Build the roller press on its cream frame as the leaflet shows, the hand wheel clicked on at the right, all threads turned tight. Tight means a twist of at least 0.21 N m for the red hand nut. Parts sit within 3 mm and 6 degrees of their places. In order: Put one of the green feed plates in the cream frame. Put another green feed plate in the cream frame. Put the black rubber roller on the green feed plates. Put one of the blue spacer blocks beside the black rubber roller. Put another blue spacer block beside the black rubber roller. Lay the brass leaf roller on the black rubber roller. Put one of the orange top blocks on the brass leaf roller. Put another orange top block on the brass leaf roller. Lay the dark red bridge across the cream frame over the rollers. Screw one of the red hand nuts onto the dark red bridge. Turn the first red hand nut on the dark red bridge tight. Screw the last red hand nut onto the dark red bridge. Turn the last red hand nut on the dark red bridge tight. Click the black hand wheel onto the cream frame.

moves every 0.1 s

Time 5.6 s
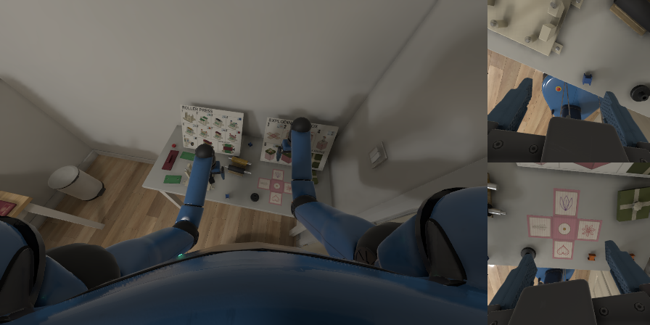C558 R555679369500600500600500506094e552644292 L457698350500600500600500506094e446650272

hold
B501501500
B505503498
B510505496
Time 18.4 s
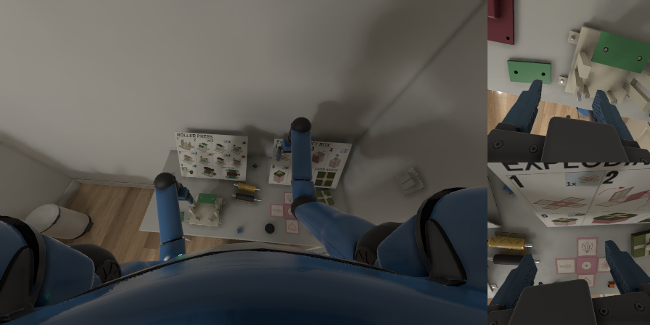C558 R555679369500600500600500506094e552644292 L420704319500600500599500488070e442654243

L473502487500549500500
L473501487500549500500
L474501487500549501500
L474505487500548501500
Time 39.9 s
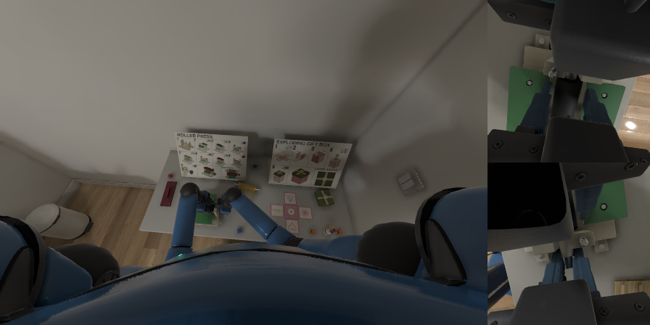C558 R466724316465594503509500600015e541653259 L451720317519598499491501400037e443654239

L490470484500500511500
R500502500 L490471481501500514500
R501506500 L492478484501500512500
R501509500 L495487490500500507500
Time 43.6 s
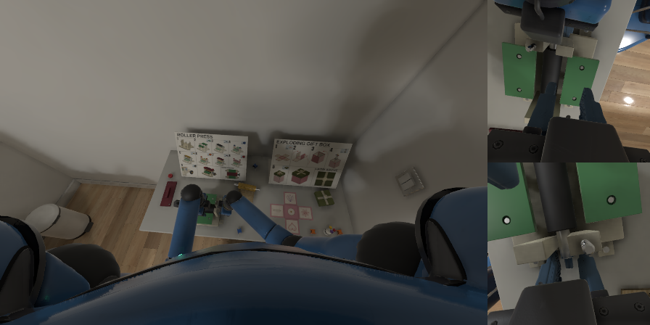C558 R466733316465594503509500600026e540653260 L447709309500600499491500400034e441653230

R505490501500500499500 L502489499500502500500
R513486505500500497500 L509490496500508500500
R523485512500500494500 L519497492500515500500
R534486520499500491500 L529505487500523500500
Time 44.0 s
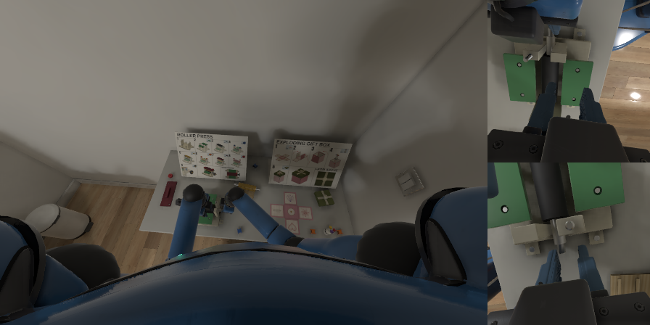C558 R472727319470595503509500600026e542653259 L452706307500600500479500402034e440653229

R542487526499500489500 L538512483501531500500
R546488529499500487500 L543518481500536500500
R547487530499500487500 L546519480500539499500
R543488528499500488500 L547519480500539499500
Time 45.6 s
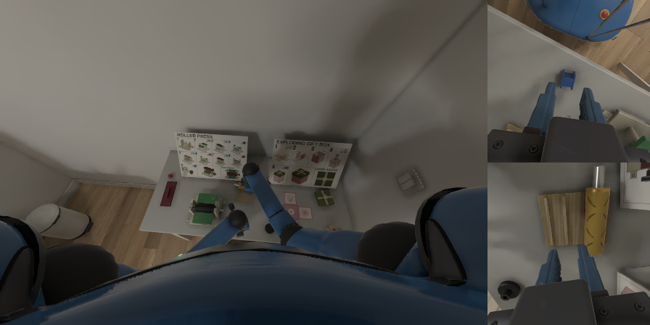C558 R506718340500600500509500600026e541652269 L491728290500600500402500478034e434653236

L501517500
L501517501500499500500
L500516500
L500514500
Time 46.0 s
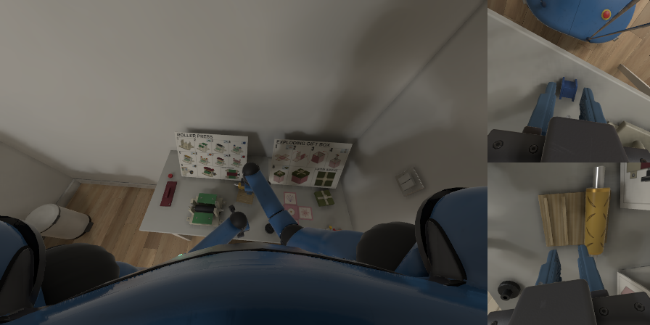C558 R506718340500600500509500600026e541652269 L491736290500600500403500478034e436654237

L500509500
L500504500
hold
L500500500500500500466
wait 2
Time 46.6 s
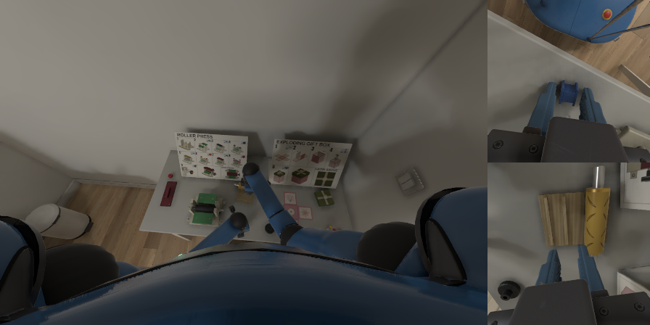C558 R506718340500600500509500600026e541652269 L491737290500600500403500478034e436654238

hold
L500499499
hold
hold
hold
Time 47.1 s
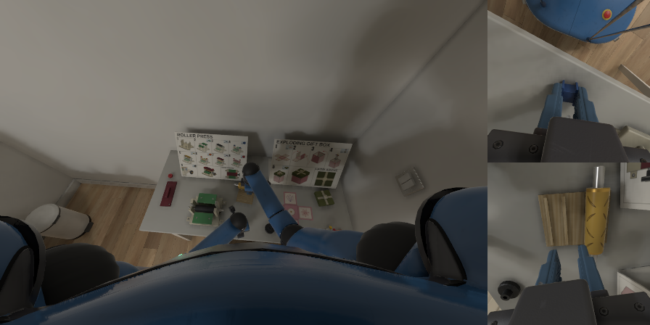C558 R506718340500600500509500600026e541652269 L491737290500600500403500478020e436654238

L500491500
L500480501
L499467501500498500500
L495457502499494500500
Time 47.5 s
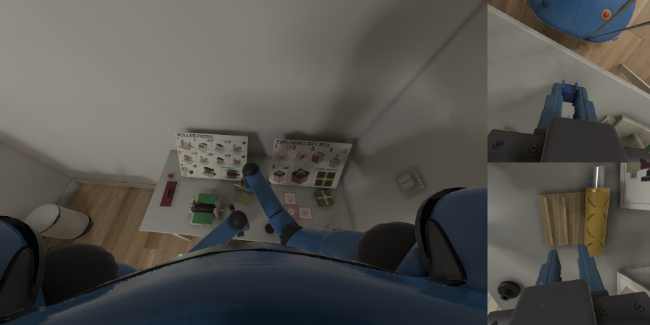C558 R506718340500600500509500600026e541652269 L491729290500600501403500476020e434654236

L486454506499483500500
L476458511500471500500
L467470515500459501500
L461482518499451501500
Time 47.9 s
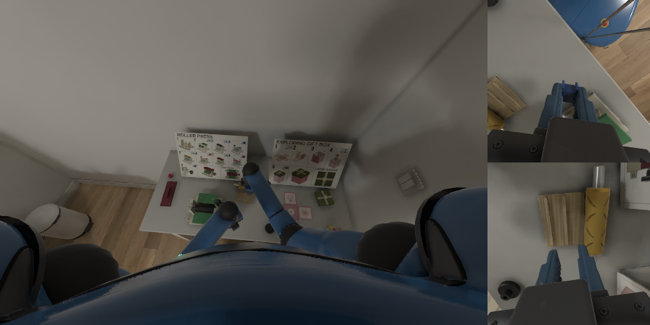C558 R506718340500600500509500600026e541652269 L482711295501600500421501439020e433653231

L459489518499449500500
L459492518500448501500
L459492519500448502500
L459492520500448501500
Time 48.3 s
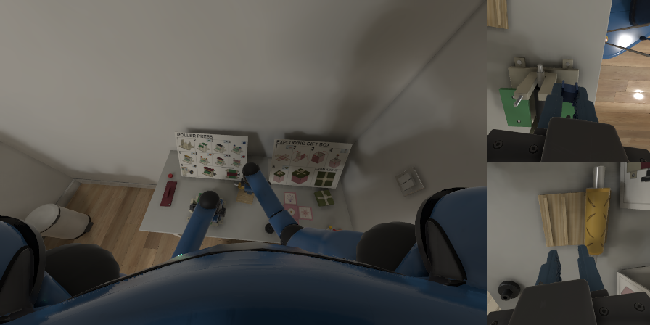C558 R506718340500600500509500600026e541652269 L464707303501600500486500401020e437653228

L458492519500448501500
L458493519500448501500
L459493519500448501500
L459492519500448501500
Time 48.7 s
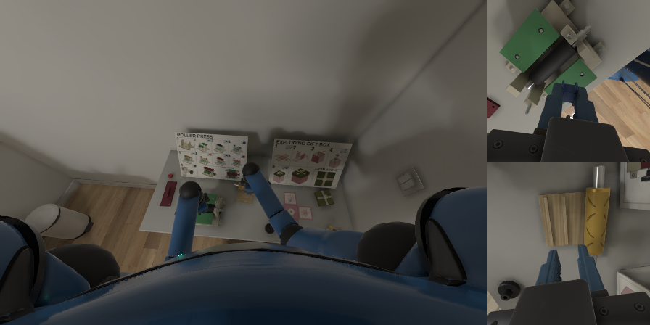C558 R506718340500600500509500600026e541652269 L446703311501600500561499421020e442653232

L460492519499449501500
L462495517499453501500
L469506514500462501500
L478517510500472501500
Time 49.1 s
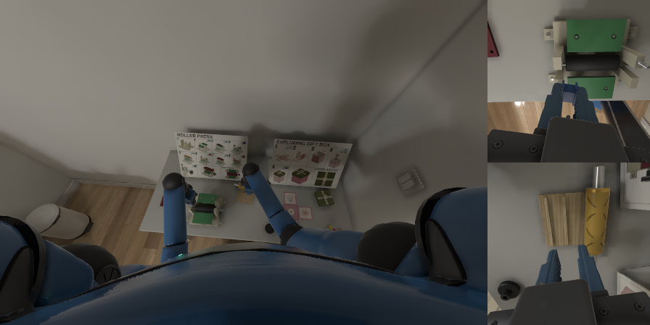C558 R506718340500600500509500600026e541652269 L430702318501600500597499477020e443654240

L488520505500485501500
L496517501500495500500
L500510500
hold
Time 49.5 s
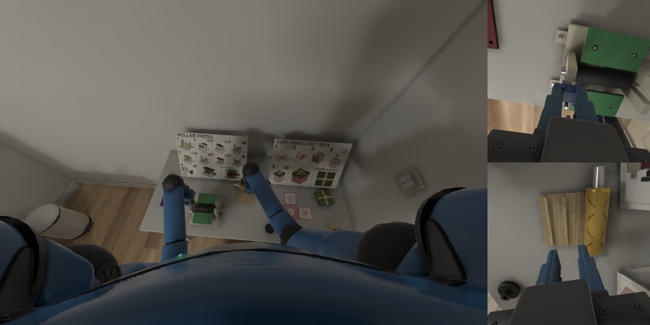C558 R506718340500600500509500600026e541652269 L427709320500600499600499491020e443654242

L500500500
hold
hold
L500502499
L500504498501500501500
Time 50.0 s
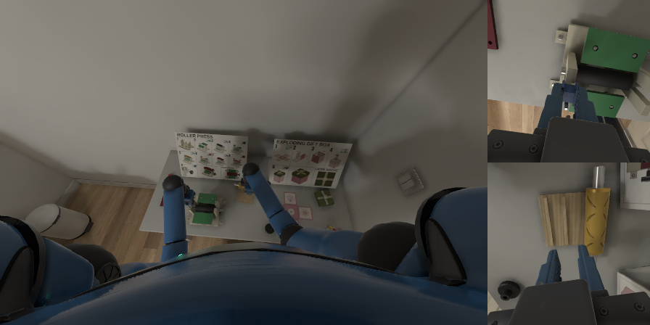C558 R506718340500600500509500600026e541652269 L427710320500600500600500491020e443654242

L500505498
L501505499
L501505500
L500505500
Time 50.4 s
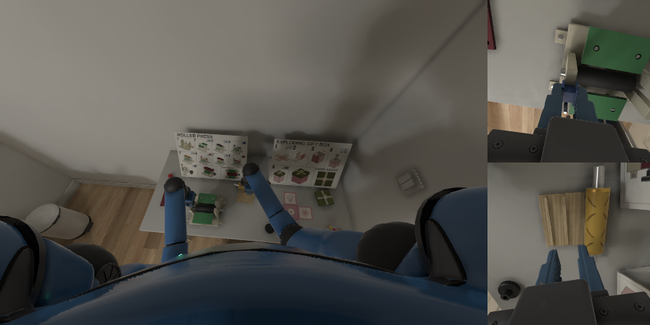C558 R506718340500600500509500600026e541652269 L427713320500600500600500491020e443654241

L499505500
L500505500
L500505500
L500505500
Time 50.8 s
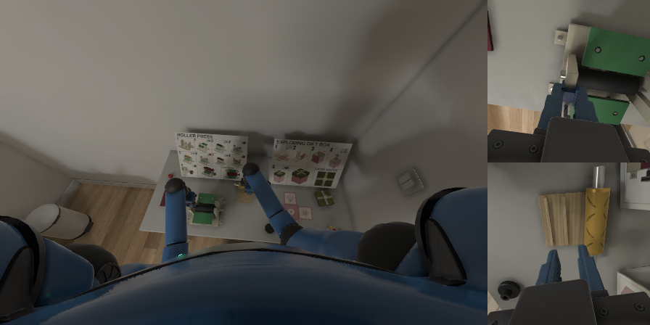C558 R506718340500600500509500600026e541652269 L427715319500600500600500491020e443654241

L500505500
L500505500
L500505500
L500505500
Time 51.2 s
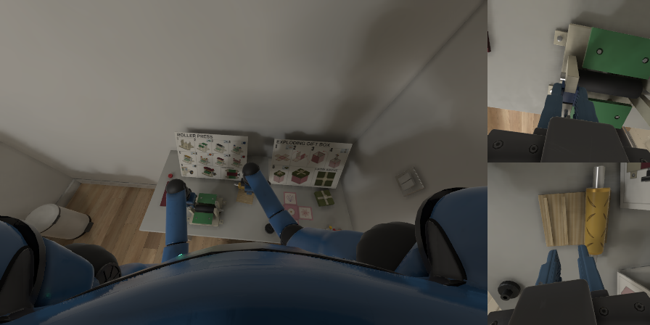C558 R506718340500600500509500600026e541652269 L427717319500600500600500491020e443654241

L500505500
L500505500
L500505500
L500506500
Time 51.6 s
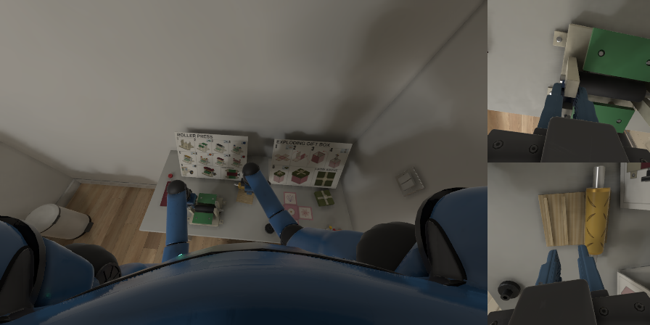C558 R506718340500600500509500600026e541652269 L427720319500600500600500491020e443654241

L500506500
L500505500
L500505500
L500505500
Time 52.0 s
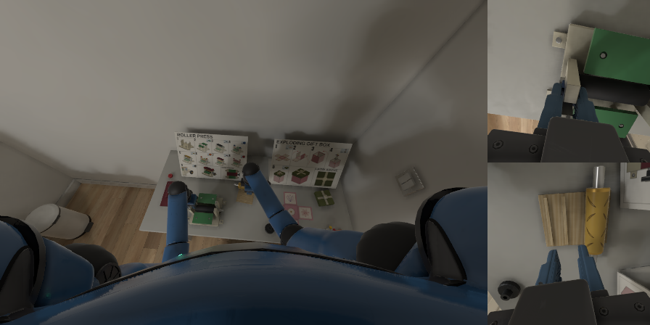C558 R506718340500600500509500600026e541652269 L427723319500600500600500491020e443654242

L500505500
L500505500
L500505500
L500504500
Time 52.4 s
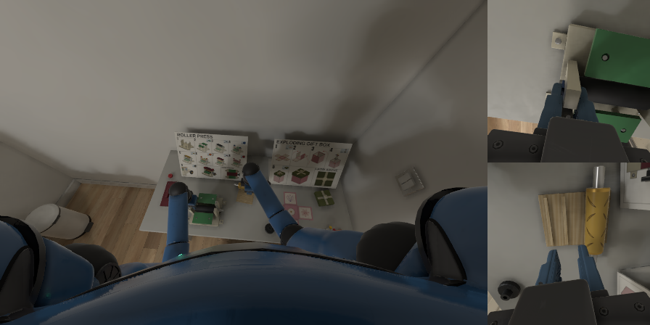C558 R506718340500600500509500600026e541652269 L427725319500600500600500491020e443654242

L500503500
hold
hold
L500500500
hold
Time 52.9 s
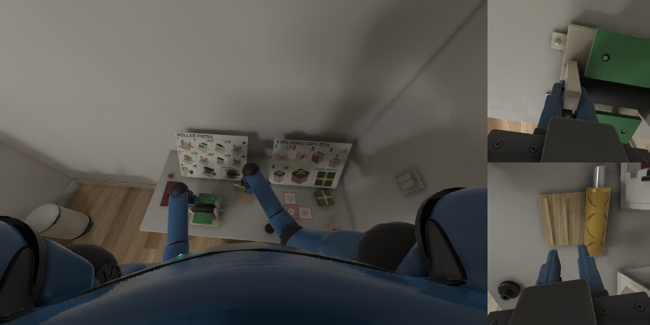C558 R505718340500600500509500600026e541652269 L427725320500600500600500491020e443654242

hold
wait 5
L500500500500500500510
L500500500500500500508
hold
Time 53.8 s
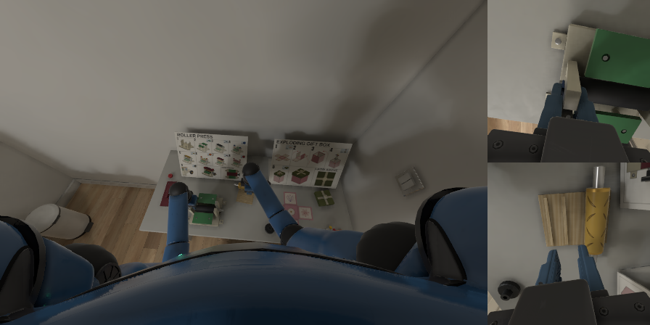C558 R506718340500600500509500600026e541652269 L427725319500600500600500491025e443654242

hold
R501499501500501500500 L500498500
R502498505500507500500 L500491500
R504497510501514500500 L500481500
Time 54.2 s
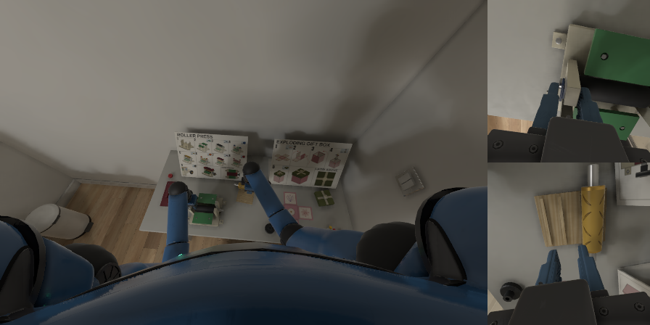C558 R506717342500600500516500599026e541652270 L427722320500600500600500491028e443654242

R508494516501523500500 L500469500
R511492522500532500500 L497462500
R513491527500539500500 L489465500500498500500
R514490531500543500500 L478474500500496500500
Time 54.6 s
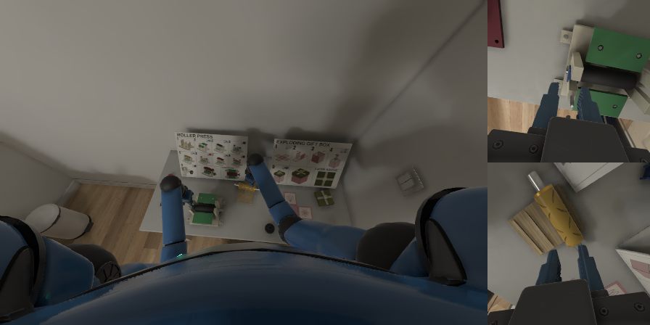C558 R511714352500600500563500577026e540650276 L423707320500600501600500493028e443654242

R515490531500545500500 L463485501499494500500
R514490530501544500500 L454494501499492500500
R512491527501539499500 L457501501500492500500
R511492523500533500500 L466505501500494500500
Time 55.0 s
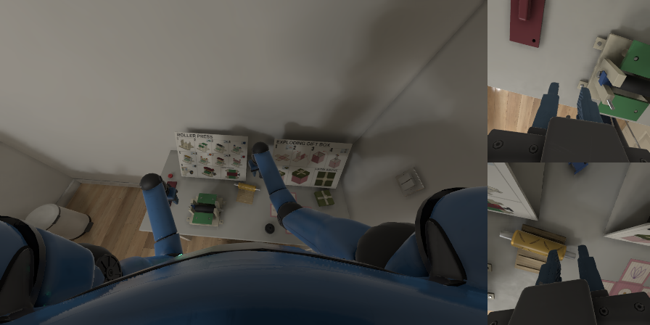C558 R517710364500600500597499525026e539646286 L406705320500600500600500504028e441654247

R508494516500524500500 L480510500500497500500
R505497509500515500500 L492512500
R503498504 L498508499
hold
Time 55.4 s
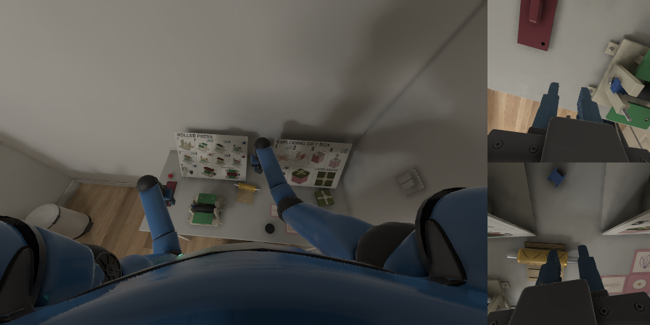C558 R519709368500600500600500506026e539644291 L402709320500600500600500505028e439654249

R500500500501500500500
L500500500
hold
L500501500
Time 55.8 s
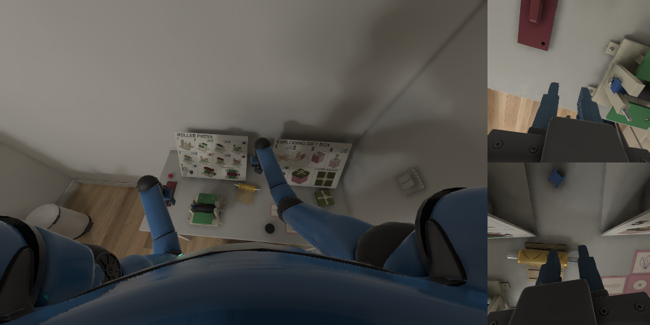C558 R519709368500600501600500506026e539644291 L402709320500600500600500505028e439654249

R500505499e500505500 L500505500e500505500
R500513499e500513500 L500513500e500514500
R500520500e500519501 L500520500e500520500
R500524500e500520501 L500524500e500521500
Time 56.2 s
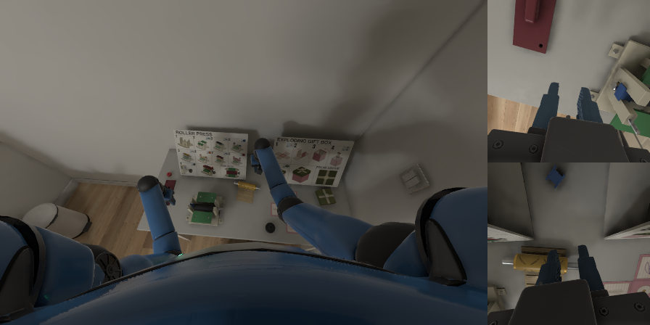C558 R519710368500600501600500506026e539643291 L402710320500600500600500505028e439653249

R500524500e500520501 L500524500e500520500
R500521500e500520501 L500521500e500520500
R500519500e500520501 L500519500e500520500
R500517500e500520500 L501517500e500520500
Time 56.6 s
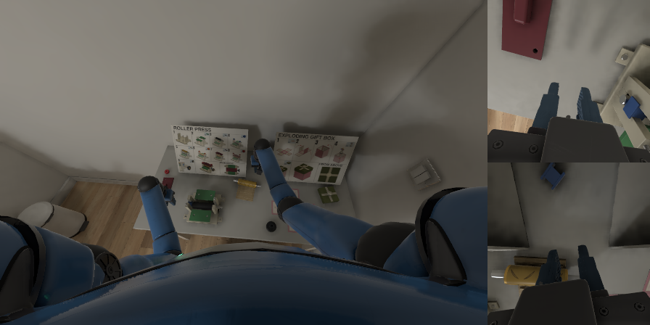C558 R519711368500600500600500506026e539643291 L402711320500600500600500505028e439653249

R500512500e500519500 L501512500e500519500
hold
hold
hold
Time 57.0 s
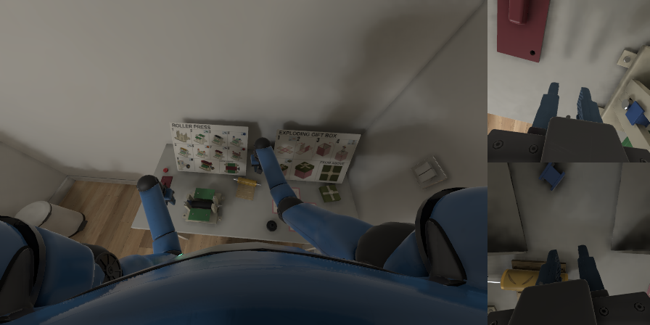C558 R519709368500600501600500506026e539644291 L402709320500600500600500505028e439654249

hold
hold
R500500506501508500508
R500499514503517501500
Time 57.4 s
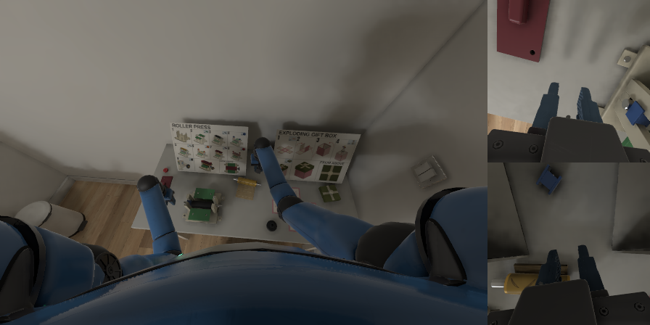C558 R519709370500600502600500497026e539643292 L402709320500600500600500505028e439654249

R499498524506528503500
R498498531508538504500
R498498534508542505500
R499498532508540506500
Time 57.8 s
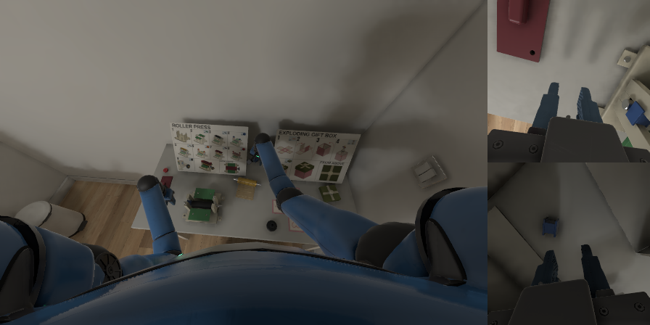C558 R518708384498599513583509445034e538640298 L402709320500600500600500505028e439654249

R499498525507530506500
R499498516504519505500
R500499507502510502500
hold
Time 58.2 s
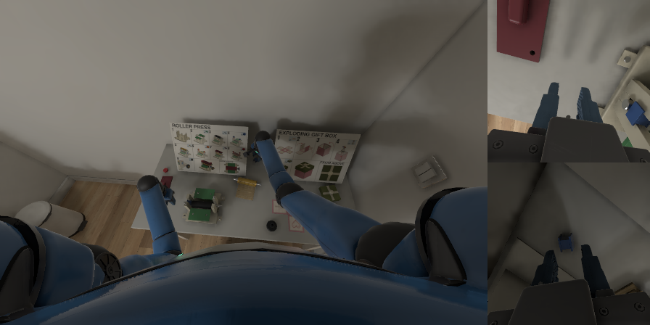C558 R518708390497598519565517426034e538637302 L402710320500600500600500505028e439654249

R500500500
hold
R500501500
R498507502
R497514504501499501500
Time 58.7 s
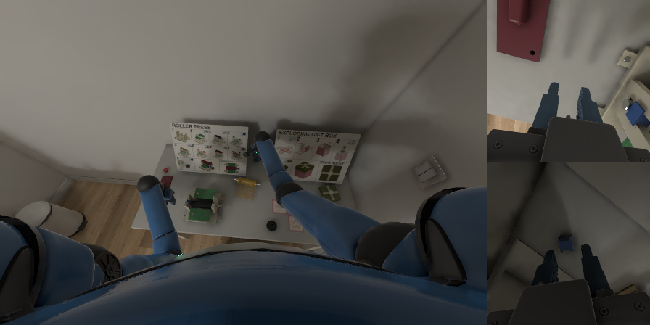C558 R518709390497598519565517426034e538636302 L402709320500600500600500505028e439654249

R497517505
R498517504
R498515504
R499513502
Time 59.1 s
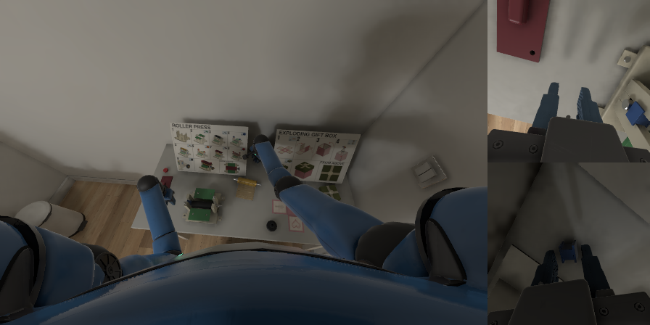C558 R517717392496598520566518427034e537633307 L402710320500600500600500505028e439654249

R500507501
hold
hold
R500500499500500500466
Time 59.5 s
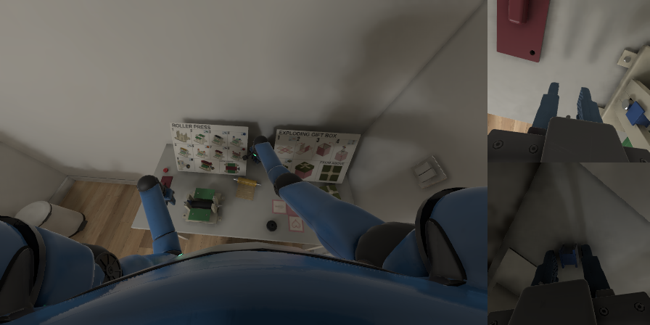C558 R517719393496598520566518427034e536631308 L402710320500600500600500505028e439654249

R500500500
hold
hold
hold
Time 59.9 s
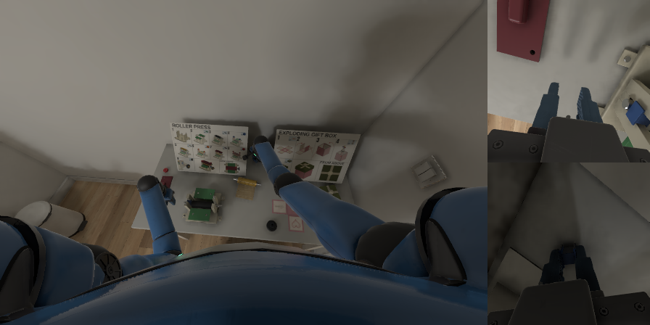C558 R517718393496598520566518427020e536631309 L402710320500600500600500505028e439654250

hold
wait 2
R500492498
R501481496
R501466493
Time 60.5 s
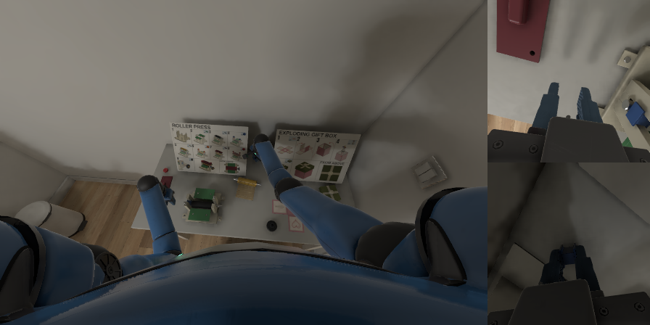C558 R517712391496598520566518427020e537634305 L402710320500600500600500505028e439654249

R501455489 L500499499
R496450482499498499500
R489450474499495498500
R479461465499491498500
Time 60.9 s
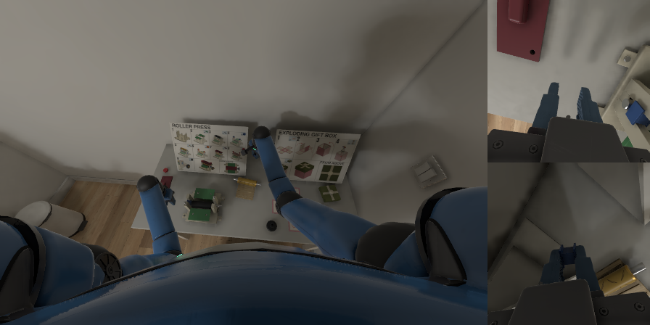C558 R514691382496598521570517431020e538641295 L402709320500600500600500505028e439654249

R470474458498488497500
R464485454498487496500
R461492453498486496500
R460495452497485497500
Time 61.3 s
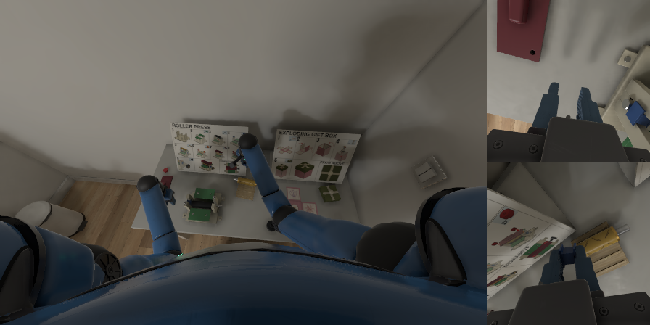C558 R498685362498598518583511446020e534646284 L402709320500600500600500505028e439654249

R460495451497485497500
R461495451498485497500
R461495452498485497500
R460495452497485497500
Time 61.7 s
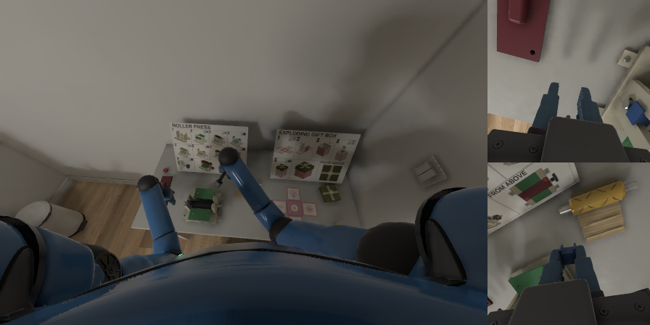C558 R481683341499599515594506466020e531649275 L402709320500600500600500505028e439654249

R461495452497485497500
R462496453497486497500
R464498456497486498500
R471507465498489499500
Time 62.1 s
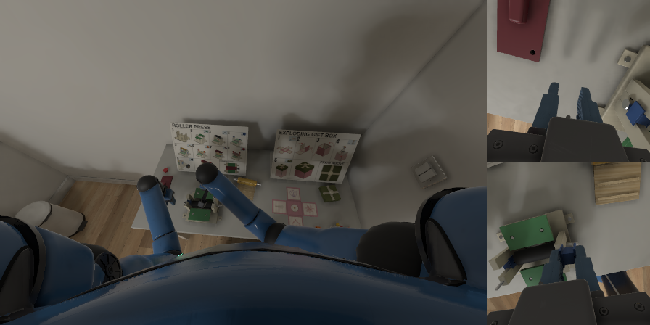C558 R465682322501599511599501486020e526649270 L402709320500600500600500505028e440654249

R480517475499492499500
R489521486
R496519495
R499511499
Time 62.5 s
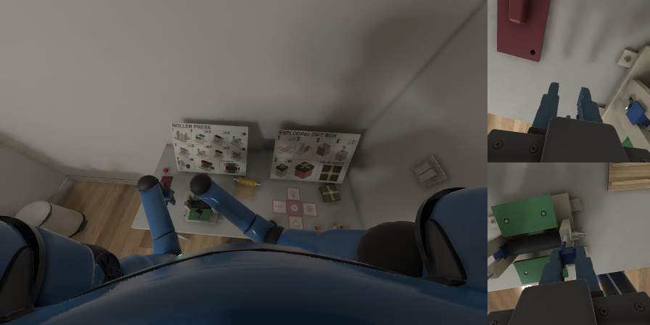C558 R461690316501599510600500491020e525649267 L402709320500600500600500505028e439654249

hold
hold
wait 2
R500500500500499501500
R499502500500499503500
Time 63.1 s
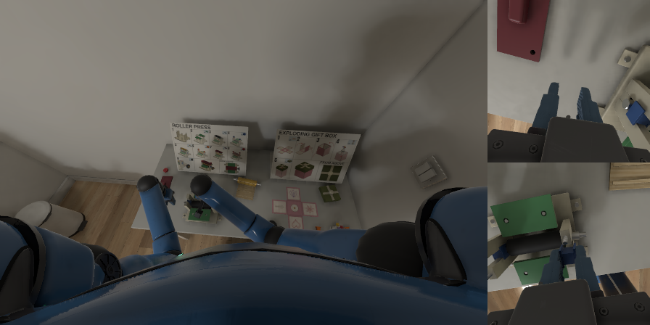C558 R461690317500599511600501491020e525649267 L402709320500600500600500505028e440654249

R499503499500500504500
R499503499501500504500
R499504499501499503500
R499505499
